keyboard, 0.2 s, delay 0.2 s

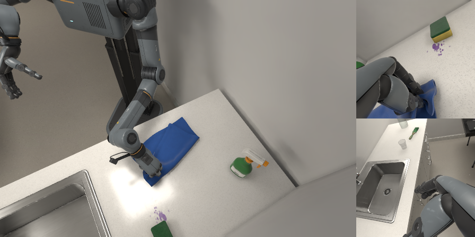R -517 627 465, 57 65 -51, -82 41 -40, 96, tips 17 -13 122, 29 106 124, 6 107 125, -18 107 121. L -90 937 241, 4 100 -3, -81 5 59, 1, tips 15 -34 124, 24 -51 125, 6 -53 125, -13 -47 121. Camera 1890, 2 88 48, 100 -3 0

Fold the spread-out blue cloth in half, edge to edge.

L> a1 f1 w1 x1
